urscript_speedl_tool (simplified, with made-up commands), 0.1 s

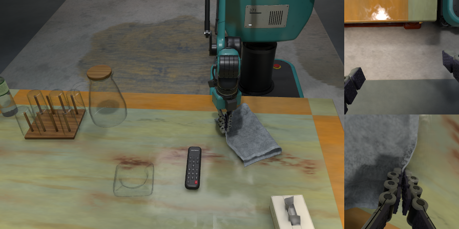R 131 807 882, -1 100 4, -96 0 -28, 2. L 672 572 930, -26 96 -2, -7 0 100, 116. Camera 845, -4 64 77, 100 7 0

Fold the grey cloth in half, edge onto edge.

right: speedl(in_tool([0.000, 0.000, 0.000, 0.00, 0.00, 0.00]), a=5)
right: rq_move(255)
left: speedl(in_tool([0.000, 0.000, 0.000, 0.00, 0.00, 0.00]), a=5)
left: rq_move(0)
